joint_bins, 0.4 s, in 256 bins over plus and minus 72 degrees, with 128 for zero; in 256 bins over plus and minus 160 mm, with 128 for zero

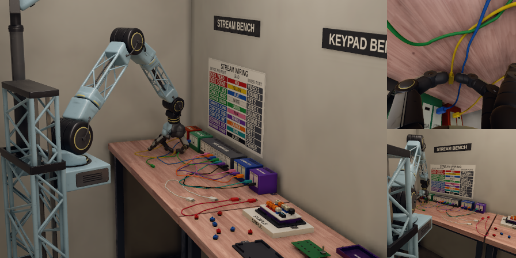R joints -21 41 -1 98 18 28 -119, 760 300 10, 18 21 -96, -56 82 8, 12, tips 0 -18 158, 30 124 157, 0 17 160, -30 124 156. Torso joints 469. Base. Camera -899 -2158 818, 57 79 -23, 81 -58 1

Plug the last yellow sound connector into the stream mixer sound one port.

128 128 128 128 128 128 128 0 128 130 128 128 128 128 128 122 127 128 128 128 128 128 128 128
